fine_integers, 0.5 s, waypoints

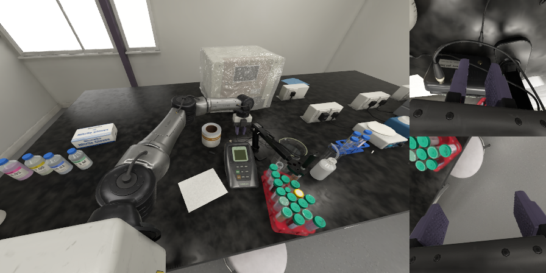R 621 8 336, 0 15 -99, 74 -67 -11, 94. L 489 628 107, -2 -20 -98, 98 -18 1, 26. Camera 175 81 644, 13 70 -70, 98 -18 0
62101,817,33642,-27439,-12026,-872,9400,48872,62767,10667,23061,19113,-2160,2640

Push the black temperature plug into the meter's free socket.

62081,771,33631,-27445,-12025,-865,9400,44762,61156,13294,28008,11652,-281,2641
